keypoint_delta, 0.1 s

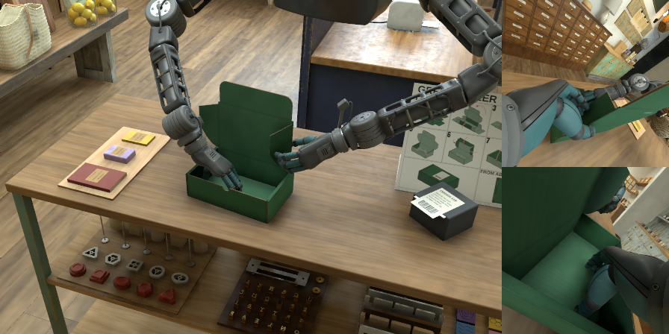R -74 921 1224, 3 100 0, 88 -3 -47, 96, tips 13 -10 124, 21 101 125, 4 101 124, -12 102 122. L 98 793 1230, -68 40 62, 58 -24 78, 33, tips 15 -24 125, 22 -74 126, 4 -70 126, -12 -71 122. Base. Camera 1776, 1 57 82, 100 -1 0

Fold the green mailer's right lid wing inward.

R499512506505500501497500505t502503501m500499501r500500500 L499502506496501494505497507t500495499i499505500m500503500r500504500 B500500500
